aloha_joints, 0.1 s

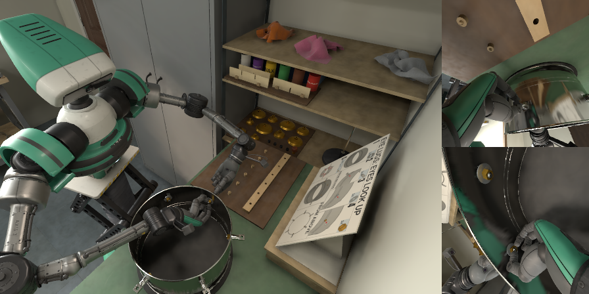R joints 67 61 -83 117 81 -28 145, 470 -31 111, 24 97 -1, 32 -9 -94, 4, tips 18 31 106, 18 57 107, 7 43 74, -10 40 66, -22 39 59. L joints 65 35 -66 75 120 -82 115, 481 10 115, -24 -97 0, 23 -6 97, 0, tips 15 -38 124, 16 -53 125, 6 -45 63, -10 -43 56, -22 -42 51. Torso joints 345. Base. Camera 671 -489 833, -24 69 -68, 94 33 0
[1.134, 0.602, -1.144, 1.308, 2.094, -1.430, 2.001, 0.00, 0.015, -0.038, 0.124, 0.016, -0.053, 0.125, 0.006, -0.045, 0.063, -0.010, -0.043, 0.056, -0.022, -0.042, 0.051, 1.164, 1.063, -1.443, 2.047, 1.416, -0.485, 2.530, 0.04, 0.018, 0.031, 0.106, 0.018, 0.057, 0.107, 0.007, 0.043, 0.074, -0.010, 0.040, 0.066, -0.022, 0.039, 0.059, 0.345, 0.000, 0.000, 0.000]

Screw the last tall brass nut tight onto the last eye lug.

[1.067, 0.681, -1.101, 1.458, 2.009, -1.259, 1.859, 0.00, 0.017, -0.051, 0.119, 0.019, -0.041, 0.121, 0.006, -0.045, 0.062, -0.011, -0.043, 0.056, -0.022, -0.042, 0.051, 1.170, 1.039, -1.408, 1.984, 1.680, -0.588, 2.448, 0.00, 0.019, 0.037, 0.104, 0.020, 0.053, 0.105, 0.007, 0.043, 0.071, -0.010, 0.040, 0.063, -0.021, 0.039, 0.056, 0.345, 0.000, 0.000, 0.000]
